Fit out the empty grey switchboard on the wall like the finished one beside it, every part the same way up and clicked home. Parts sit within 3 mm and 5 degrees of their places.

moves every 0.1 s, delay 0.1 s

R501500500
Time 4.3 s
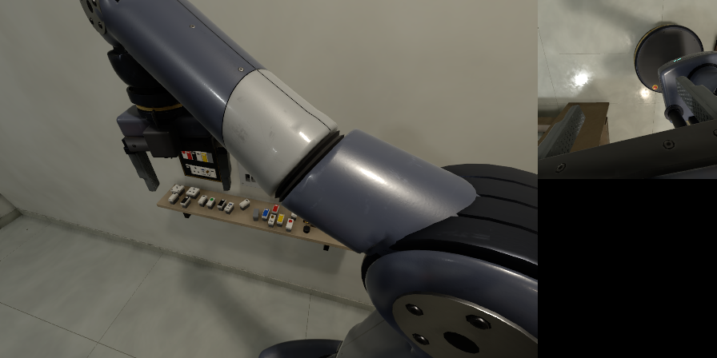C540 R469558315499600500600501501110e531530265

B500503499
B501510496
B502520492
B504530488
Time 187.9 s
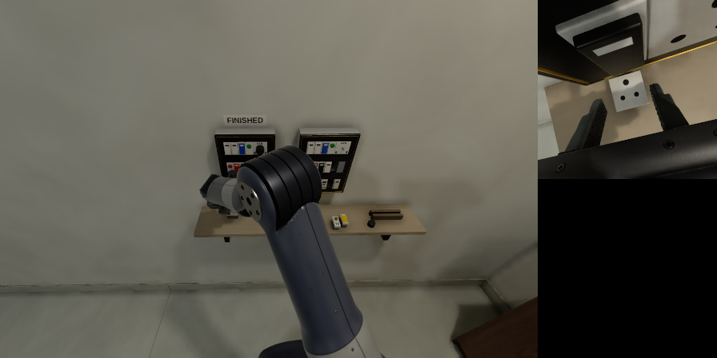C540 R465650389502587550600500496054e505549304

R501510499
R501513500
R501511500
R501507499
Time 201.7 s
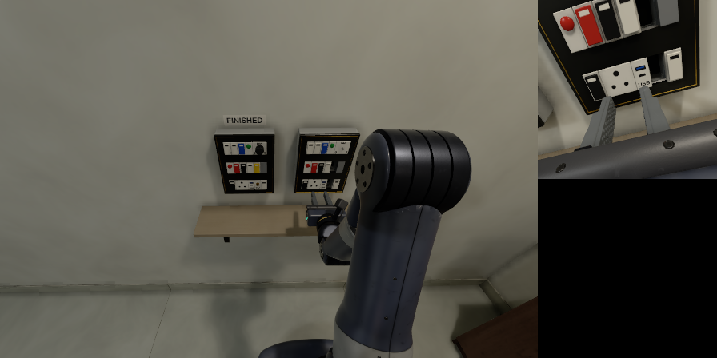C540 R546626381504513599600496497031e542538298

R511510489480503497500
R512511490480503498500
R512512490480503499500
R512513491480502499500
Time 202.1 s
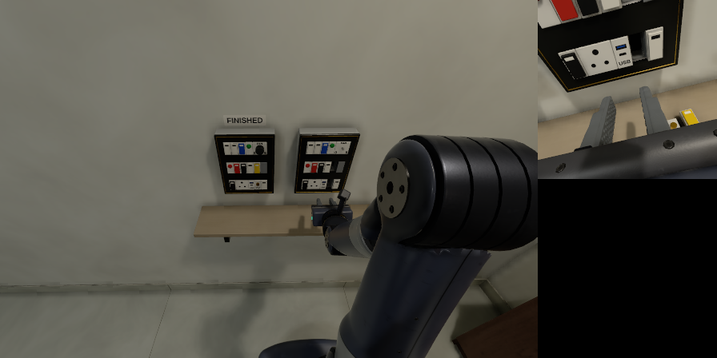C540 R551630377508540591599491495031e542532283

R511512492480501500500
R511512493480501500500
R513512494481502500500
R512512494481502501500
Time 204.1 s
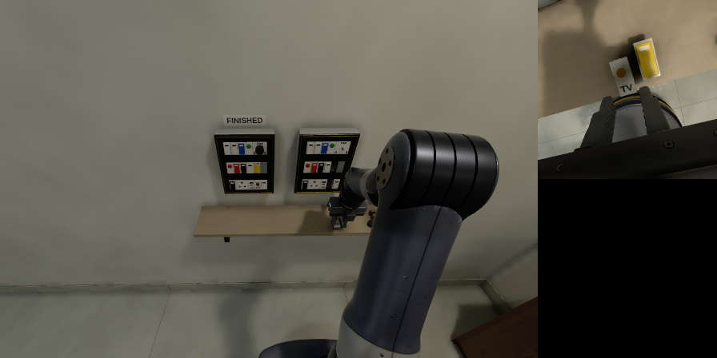C540 R565653372500599517600500499031e549539299

R500513499
R500509499
R500505500
hold
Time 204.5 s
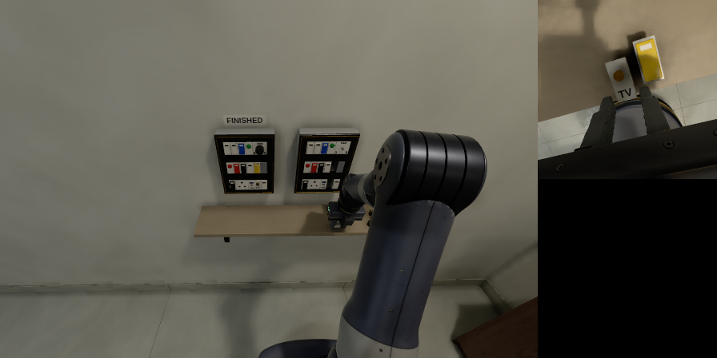C540 R565658371500599517600500499031e550541302

hold
R500499499500500500486
hold
hold
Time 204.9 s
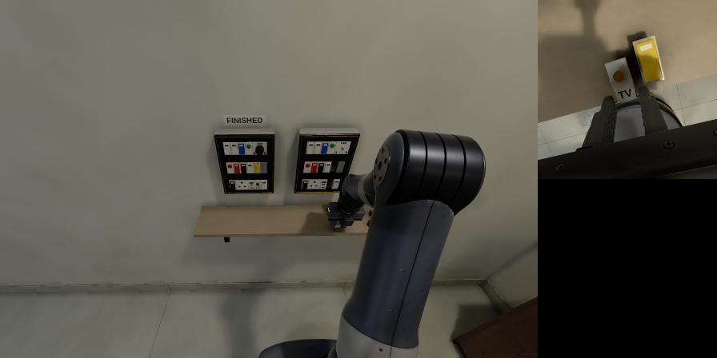C540 R565658371500599517600500499024e550541303

hold
hold
R500500499500500500495
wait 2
R498500500
R495500500
R494500499
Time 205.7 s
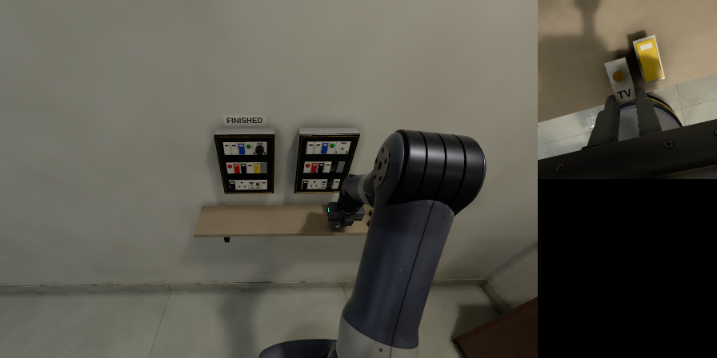C540 R565658371500599517600500499021e550541303

R494500499
hold
hold
hold
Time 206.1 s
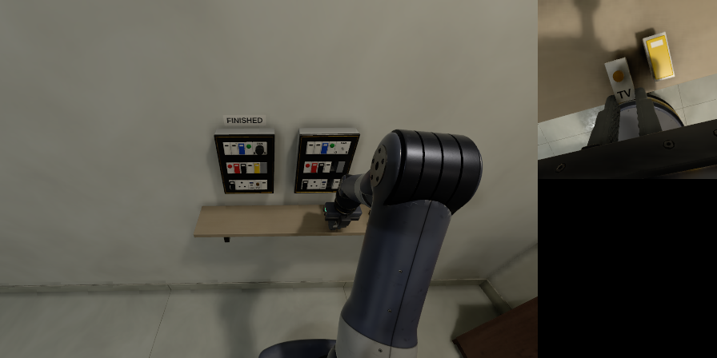C540 R562658372500599517600500499021e549541303

R500500499500500500510
hold
hold
R500499500
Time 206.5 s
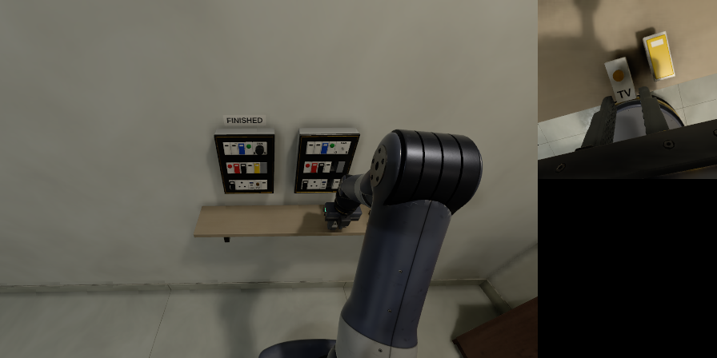C540 R562658371500599517600500499031e549541303

R500499502
R500498507
R500498510
R500498510
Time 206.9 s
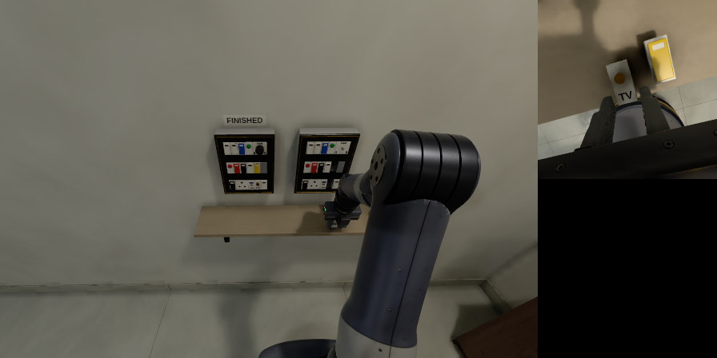C540 R562658373500599517600500499031e549541303

R500498508
R500498506
R500499503
hold
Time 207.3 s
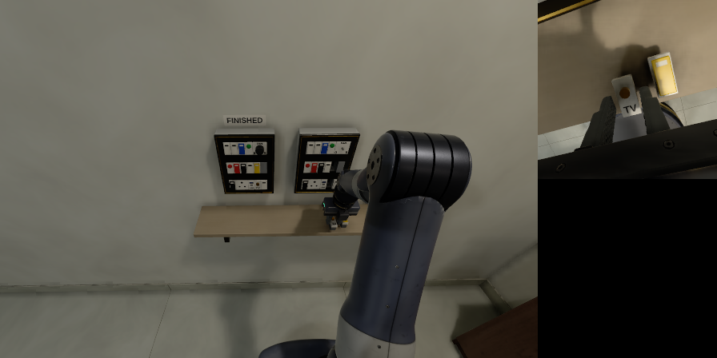C540 R562657377500599517600500499031e549543305

hold
R501500499500500500484
hold
hold
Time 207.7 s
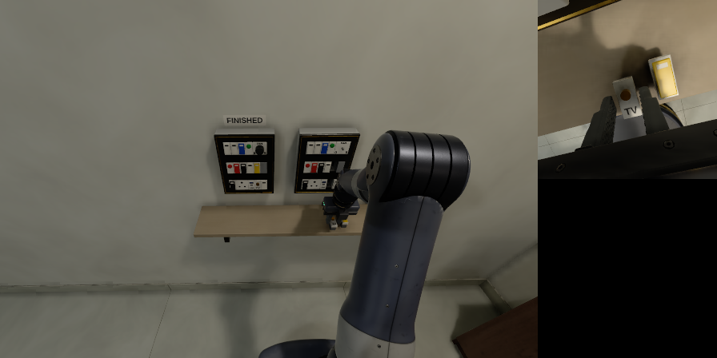C540 R562657377500599517600500499026e549543306

hold
R500499500
R500499500501500500491
hold
R500499499500500500500
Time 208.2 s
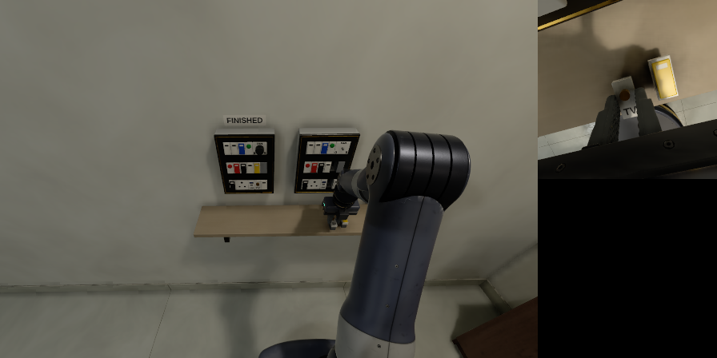C540 R562657377500598518600500499021e549543306

hold
hold
R500493498503500500500
R500486497507500500500
R500483497511500498500
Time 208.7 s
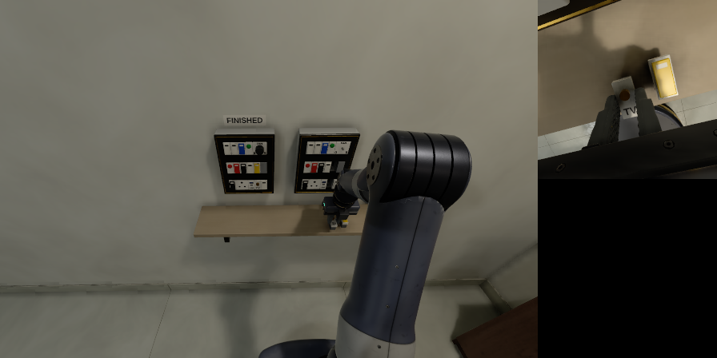C540 R562656377500598519600500499021e549542304

R499486498514500497500
R499488499517500495500
R499489499518500494500
R498489499518500494500
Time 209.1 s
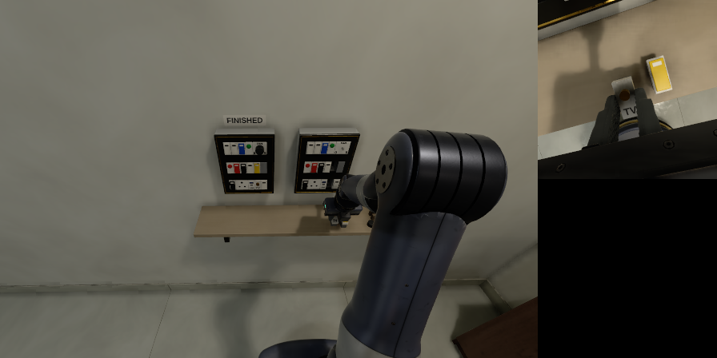C540 R562650376505592538600495499021e547537295

R498488499518500495500
R499487499518500496500
R499487500519500497500
R498487501519499498500
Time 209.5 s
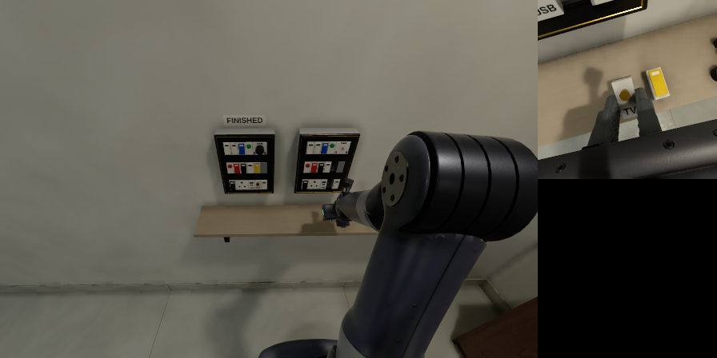C540 R562645376512579561599488497021e544534287

R498487501519499499500
R497486501519499500500
R498486501519499500500
R498486502519498500500
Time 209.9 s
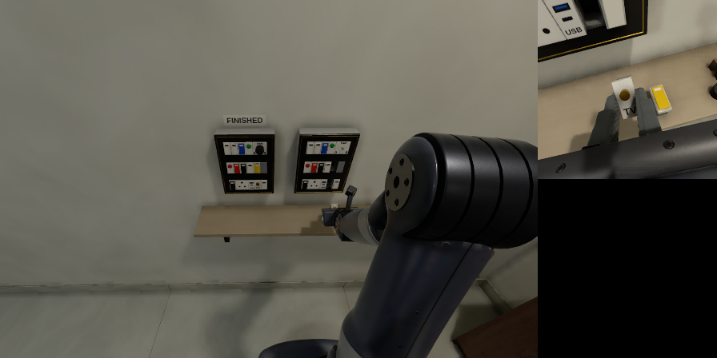C540 R561639376513558580599487494021e544533286

R497486502520498501500
R497486503520498502500
R497486504519498503500
R497487504519497503500
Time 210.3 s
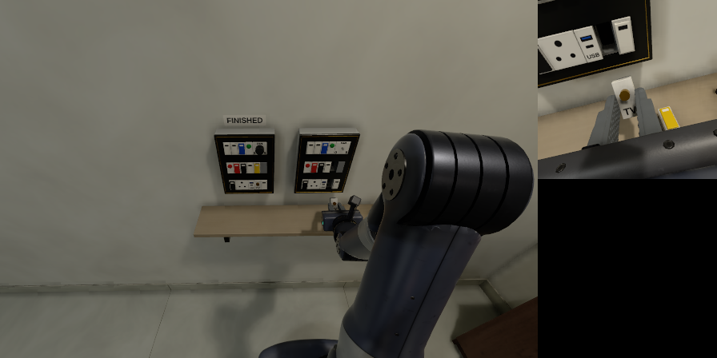C540 R560634377510533594599490493021e547536292

R498487504519496504500
R498488505518495505500
R498489506518495505500
R498490507517497503500
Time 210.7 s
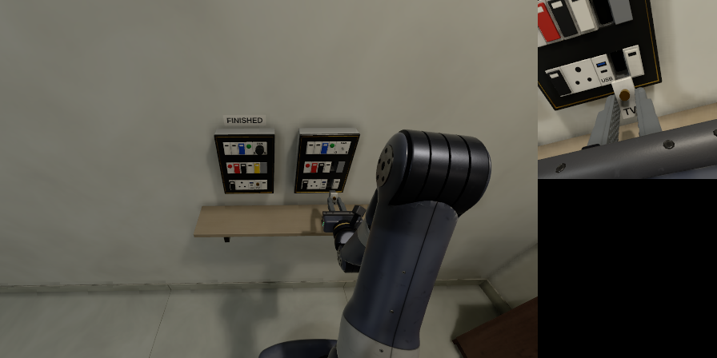C540 R559628379504507600600497496021e551542304

R498491508515498502500
R498492510511499501500
R499494511508499500500
R500497508
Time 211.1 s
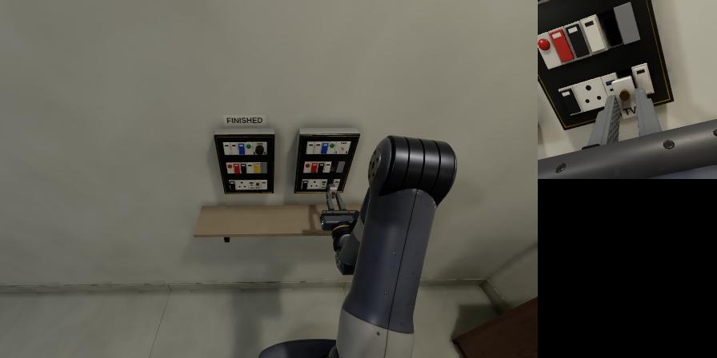C540 R558625383500486599600500500021e554549314

hold
hold
R500499499
hold
R501500500501500500500
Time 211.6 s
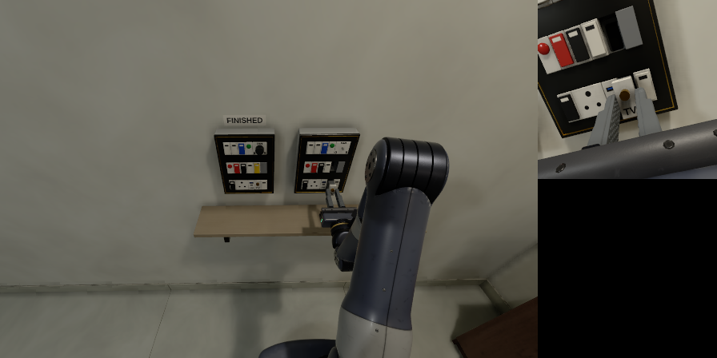C540 R558624385500483598600500500021e554551316

R501500502
R501500506
R501500509
R500500511
